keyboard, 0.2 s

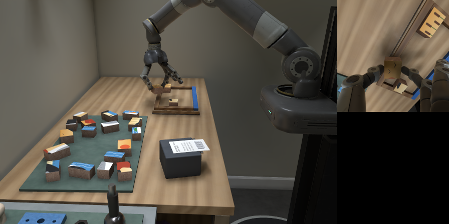R -55 423 1426, 4 100 2, 91 -5 41, 42, tips 0 -34 176, 30 115 165, 0 31 178, -30 116 164. Base. Camera 527, 0 37 93, 100 0 0

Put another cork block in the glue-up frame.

> d21 f2 w45 e12 x15
